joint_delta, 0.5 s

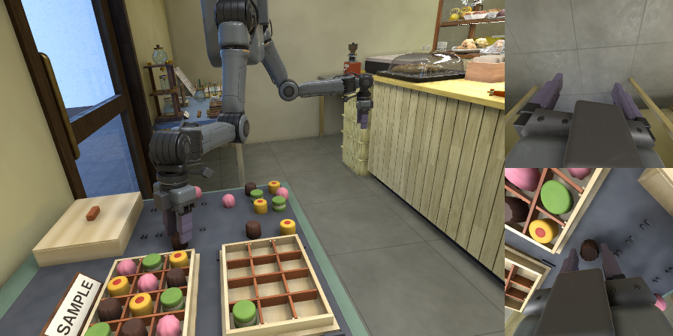R joints -3 9 102 95 -7 -98 26, -57 -701 967, -6 -10 -99, -86 50 0, 44. L joints 19 2 4 78 1 -97 -5, 541 286 939, 0 0 -100, 0 -100 0, 94. Torso joints 600. Base. Camera 231 -1260 1369, -16 91 -39, 99 14 -8

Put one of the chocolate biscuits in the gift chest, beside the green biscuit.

R500498500496501505500494 B500500500
